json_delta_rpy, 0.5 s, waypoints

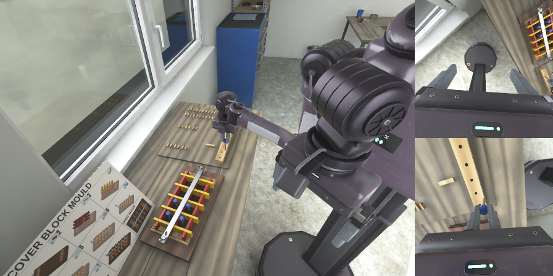R 136 -569 144, 0 0 -100, -49 87 0, 14. L 376 -24 520, 0 0 -100, 0 -100 0, 110. Base. Camera 602 56 854, -38 -64 -66, -84 55 -5

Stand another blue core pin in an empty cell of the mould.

{"right": {"position": {"x": 164.3, "y": 94.3, "z": 14.7}, "rotation": {"roll": 0.2, "pitch": -0.2, "yaw": 0.0}, "grip": 0.00}, "left": {"position": {"x": -0.2, "y": -0.4, "z": 0.0}}}
